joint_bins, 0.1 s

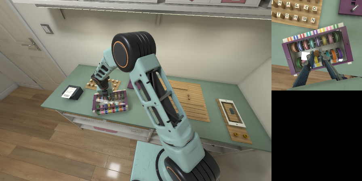R joints -44 48 13 93 -26 35 51, 394 451 909, 15 6 -99, 38 -92 0, 22. Torso joints 432. Base. Camera -5 151 1563, 62 13 -78, 20 -98 0

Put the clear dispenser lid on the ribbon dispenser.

128 128 128 128 128 127 128 3 128 128 128 128
